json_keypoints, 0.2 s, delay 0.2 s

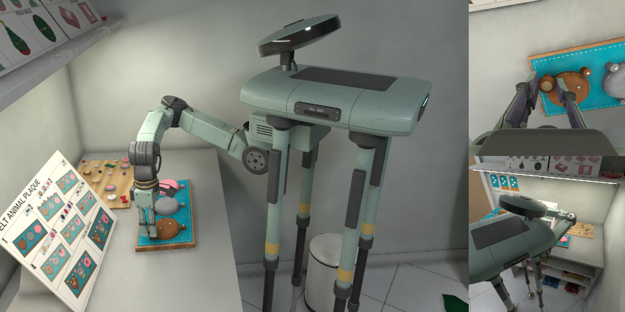R 398 382 67, 0 0 -100, 47 -88 0, 32. Base. Camera -307 1060 752, 47 -77 -43, -85 -52 1
{"arm": {"points": [398.0, 382.3, 186.5, 386.2, 405.1, 66.5, 410.5, 359.3, 66.6]}, "base": [0.0, 0.0, 0.000]}

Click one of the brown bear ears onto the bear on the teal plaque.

{"arm": {"points": [397.9, 382.2, 195.6, 388.2, 401.1, 75.6, 408.3, 363.3, 75.7]}, "base": [0.0, 0.1, 0.000]}
